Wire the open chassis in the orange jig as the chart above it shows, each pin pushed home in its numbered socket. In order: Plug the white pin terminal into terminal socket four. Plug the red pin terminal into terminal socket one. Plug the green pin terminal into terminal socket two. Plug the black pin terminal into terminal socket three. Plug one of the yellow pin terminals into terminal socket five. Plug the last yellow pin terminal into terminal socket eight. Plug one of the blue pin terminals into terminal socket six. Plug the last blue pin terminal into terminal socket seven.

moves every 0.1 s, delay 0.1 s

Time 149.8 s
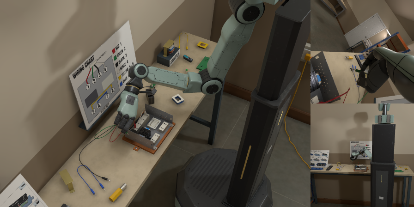C547 R466831527458584465508465407000t523543629i525564631m508554576r487552567e564818586

R511492521500489513500
R511495521501489514500
R511497521501489514500
R510499520501489513500
R509500519501490513500
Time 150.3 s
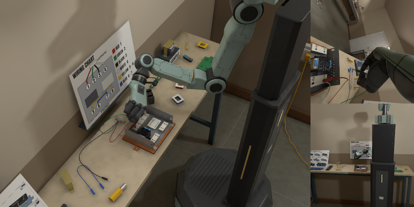C547 R473827539444569455538473412000t523543629i525564631m508554576r487552567e570820589

R509501518501490514500
R510503517502490514500
R510504516502490514500
R510505515501490514500
R509506514500491514500
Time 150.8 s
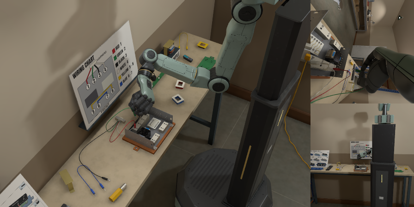C547 R478828547437555446558487420000t523543629i525564631m508554576r487552567e575821591

R507508512500493512500
R506510510500494510500t501506497i501495497
R505513507500495507500t501505498i501495498
R504514504500497505500t501503499i501497499m500500501r500499501
R502508502m500499502r500499502
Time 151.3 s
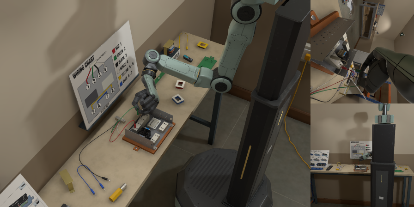C547 R481833551434543438568498426000t523543629i525564631m508554576r487552568e579821591

Rt500504498m500499503r500499503
R500500500m500499503
hold
hold
hold
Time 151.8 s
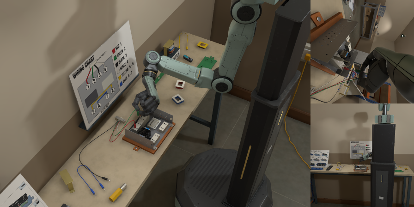C547 R481834551434543438568499426000t523543629i525564631m508553580r487551570e579821591

Ri500497498m500500501r500499501
hold
hold
R499507500499500499500
R499515501498501498500
R499517501499501498500
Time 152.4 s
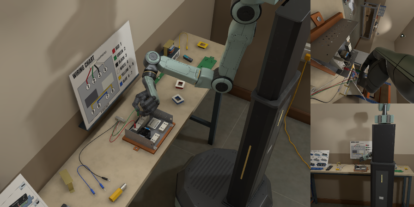C547 R481837551434543438567497426000t522543629i525564631m508553580r487550571e579821591

R500516500499501498500
R500514500
R500511500
R500508500
R500507500
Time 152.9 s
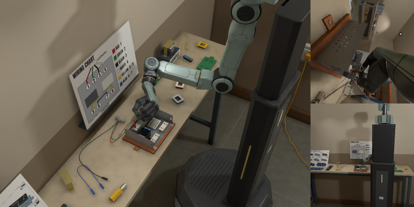C547 R481844551434543438567495426000t522543629i525564631m508553580r487550571e580821591

R500505501
R500504501
R500503500
hold
Rt502504498
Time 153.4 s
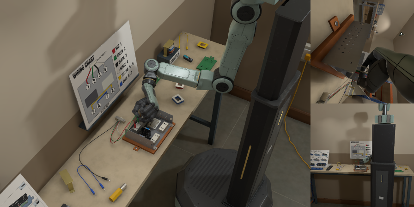C547 R481846551434543438567495426000t522543629i525564631m508553581r487550571e580821591

Rt502505497i501496498m500501499r500501499
Rm500501498r500501498
Rt501506497i501495497m500501497
Rt501507497i501494497m500500497r500501498
Rr500501498
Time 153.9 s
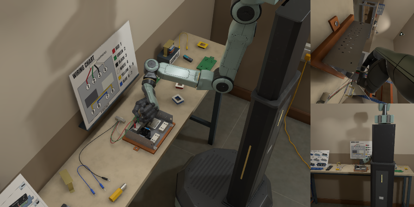C547 R481846551434543438567495426000t523543629i525564631m508554578r487551569e580821591

Rm500500498
hold
R500501500
R500502500
R500503501
R500505501
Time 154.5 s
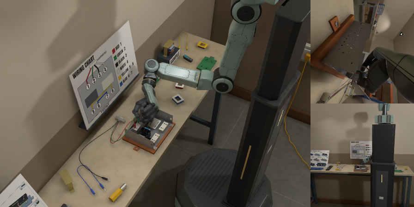C547 R481847552434543438567495426000t522543629i525564631m508554576r487552568e580821591

R500506501
hold
hold
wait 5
Rt503512494i502489494m500500502r500499501
Rt505519489i504483489
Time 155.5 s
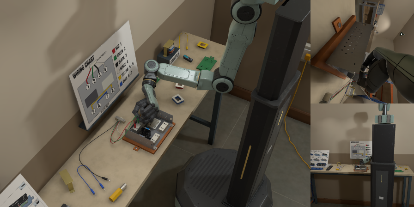C547 R481848552434543438567495426000t522543629i525564631m508554576r487551568e580821591

Rt505522486i505480486m500500501
Rt505523486i505479486m500500499r500501499
R500502499
R500504499
hold
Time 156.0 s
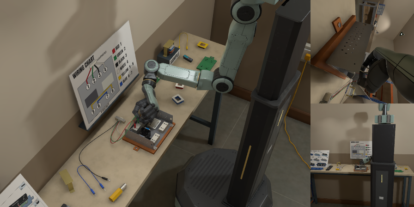C547 R481848552434543438567495426000t522544629i525564632m508554576r487552568e580821591

hold
R499502500t504518490i504484489
R499500500500500500500t501506497i501494497
R500499500t500499500i500500501
Ri500501500
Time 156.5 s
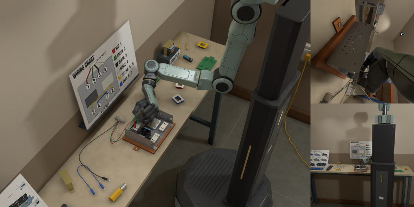C547 R481848552434543438567495426000t522543629i525564632m508554576r487552568e580821591

R499498500500499501500t500499500
Rt500498500i500502500
R498496499500499501500t500496500i500504500
R498495499i499505500
R499494500500499501500t500499500m500499503r500499502
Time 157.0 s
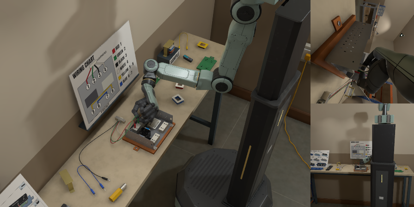C547 R480846552435543438568496427002t522540629i525569632m508554576r487552568e579821591

R499494500500499502500t500501500i499503499m500499507r500498506
Rt500502500m500500507
Rm500500507r500499507
Rm499500507r500499506
Rm500499504r500499505
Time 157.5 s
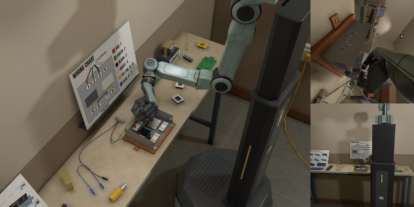C547 R480844552434542437568497427002t522541629i524572631m508552586r487549576e578821591

Rt500502500i500498500m500500504r500499503
Rt501505500i501495500
Ri501495500r500500501
Rt500504500i501494500
Rt500504500i501495500
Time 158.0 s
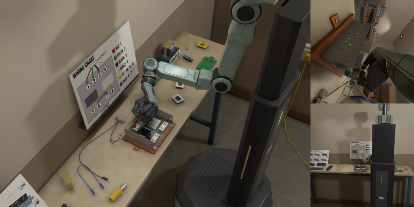C547 R480844552434541437568497427000t522546629i525566631m508552590r487549580e578821591

Ri501495499
Rt500504499i501494498
Rt499505499
Rt500501499i500499499
Rt500506496i500494496m500500498r500500499
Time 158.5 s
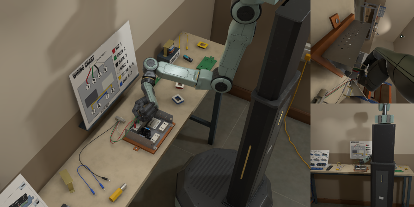C547 R480844552434541437568497427000t523548630i525563632m508552590r487549580e578821591

Rt501512493i502489493m500499496r500500496
Rt502516491i503485491
Rm500500496r500500496
R500502500t501512493i502488493m500500496r500500497
R500504500t500508496i501492496m500500496r500500497
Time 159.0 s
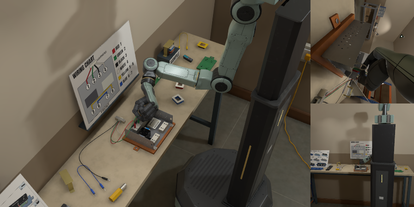C547 R480845552434541437568497427000t523549629i526562630m508552584r487549575e578821591

R500506500t500505497i500495497m500500496r500500497
R500508500t500504498i500496498m500500497r500501497
R500509500t501504498m500501499r500501499
R499510500m500501501r500501501
R499510500t503505497
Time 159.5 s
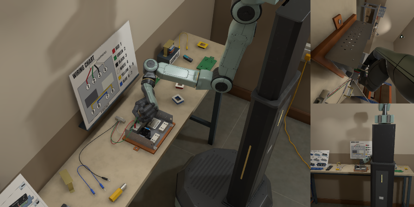C547 R480847552434541437568498427000t520548629i525563631m508553581r487550572e578821591

R499509500t503506497i501494497
R499510500i501493496
R500511500t504507497
Ri502491496
R499509500
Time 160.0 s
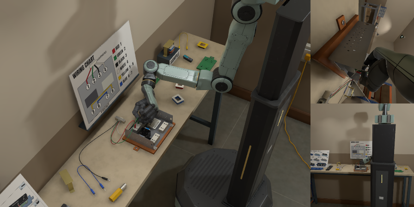C547 R480848552434541437568498427000t517549628i525564631m508553582r487550573e578821591

Rt506508497i502490495m500500499r500500499
hold
R499508500t506508496i501489494
R499504500t506504498i501494496m500500502r500500501
R499500500500500500500t505497500i500502498m500499506r500499505
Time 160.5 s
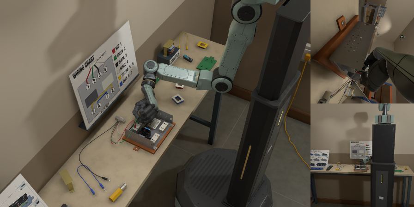C547 R480848552434542437568498427000t517549628i525564631m508553581r487550572e578821591

R499500500t504492501i499508499m499501505r500499507
R500499500t504491501i499509500m499502504r500499506
R501495501t504492502i499508501m500500503
R501489501t502496501i500503501m500499504
R502482501t501499500r500500501
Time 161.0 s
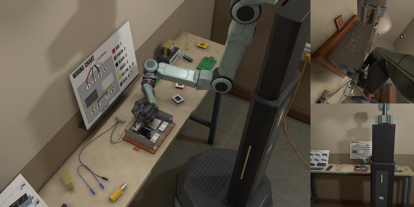C547 R480844552434541437568498427005t523539629i524574631m508553589r487549579e579821591

R502477501501500499500t499501500i500499500m500500501
R499479495502502495500
R494483488502504491500
R490486481502506488500
R488488477503507486500
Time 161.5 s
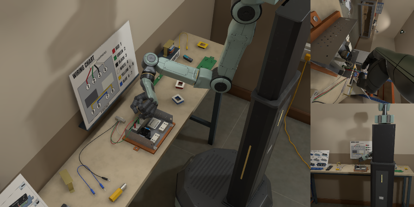C547 R478835548437552443563492423004t522540629i524573631m508553590r487549580e576821591

R488488473503507485500
R487487470502508485500
R487487468502509485500
R487487466502510486500
R487487464501510486500
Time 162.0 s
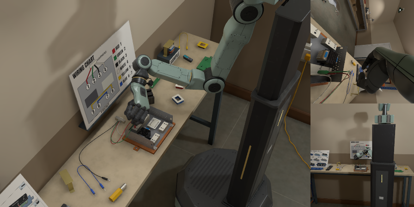C547 R471829531446572456546480413004t522540629i524573631m508553590r487549580e565819587

R487487461501510486500
R486488459501510486500
R486489459502509486500
R487490461502508487500
R488492465502508489500
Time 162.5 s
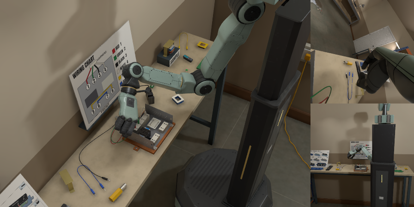C547 R464824510461586467523474406004t522540629i524573631m508553590r487549580e551814578

R490495471503506492500
R492497478503504494500
R495499488501503496500
R498500497500501499500
hold
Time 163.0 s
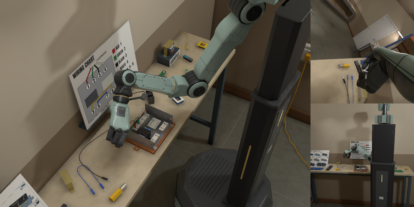C547 R461822500468591473513476404004t522540629i524573631m508553590r487549580e544810572

hold
hold
hold
B499500496
B497500485
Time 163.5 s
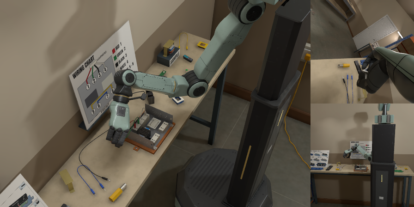C547 R460822501468591473513476404004t522540629i524573631m508553590r487549580e544810573

R501500500 B495500470
R501499501 B493500458
B492500452
R500500501 B492500453
B493500461
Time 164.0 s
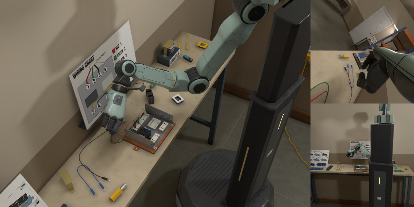C547 R454822521464591478498476403004t522540629i524573631m508553590r487549580e547810579

B496500474
hold
R500500499
hold
R500500499
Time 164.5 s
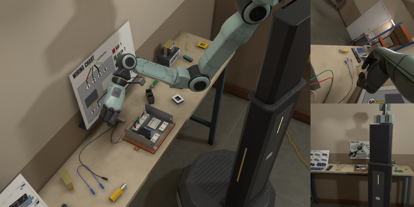C547 R452822528463591480494476403004t522540629i524573631m508553590r487549580e548810581

hold
hold
hold
hold
R500503500
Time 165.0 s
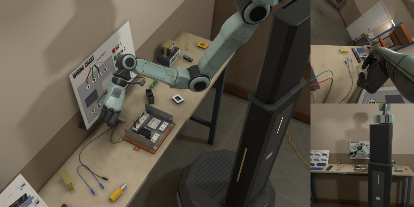C547 R452822527463591480494476403004t522540629i524573631m508553590r487549580e548810581

R500509500e500509500
R501517500e500518500
R500523500e501522500
R500525500e501521500
R500523500e501521500
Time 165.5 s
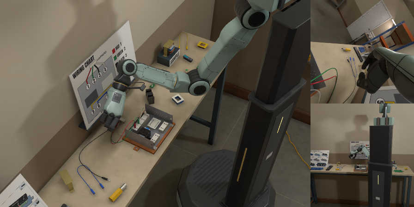C547 R452832527463591480494476403004t522540629i524573631m508553590r487549580e549818581

R500520500e500520500
R500515500e498519500
R500507500e498513500
hold
hold
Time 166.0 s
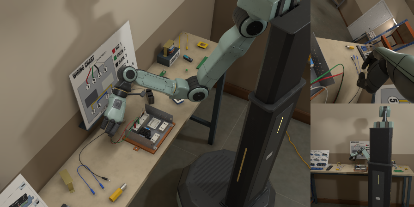C547 R452839527463591480494476403004t522540629i524573631m508553590r487549580e548826581

hold
hold
R498505492500502497500
R495509483499504494500
R493509479499505492500
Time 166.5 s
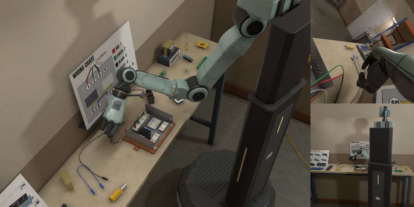C547 R451841522468593480489476404004t522540629i524573631m508553590r487549580e547825580

R493508479499507489500
R494507479498509487500
R496509479498511486500
R498512477499512486500
R500516474500512486500
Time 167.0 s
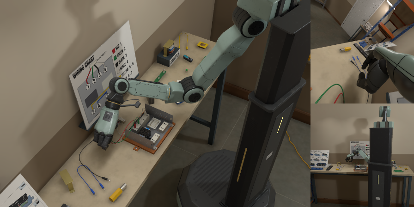C547 R449846512487598482467479408004t522540629i524573631m508553590r487549580e541821574

R501519473499512487500
R499522473499512487500
R493519475499512486500
R488514478498511486500
R483509481496510486500
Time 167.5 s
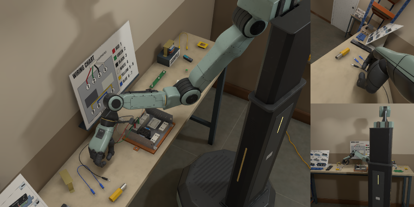C547 R446857496513597480442491419004t522540629i524573631m508553590r487549580e534814566

R482506484496509486500
R484504487496508487500
R488505490497507489500
R494509494498505493500
R498513496498503496500
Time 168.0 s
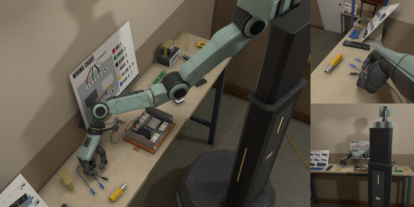C547 R441860490530591472432500427004t522540629i524573631m508553590r487549580e521801561

R500510498
hold
hold
hold
hold
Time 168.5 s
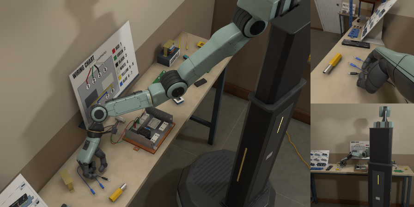C547 R441863490531591471431500428004t522540629i524573631m508553590r487549580e520800561

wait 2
R503502499t500497500i499503500
R506504497500501500500
R507505496
R507505497
R506504497
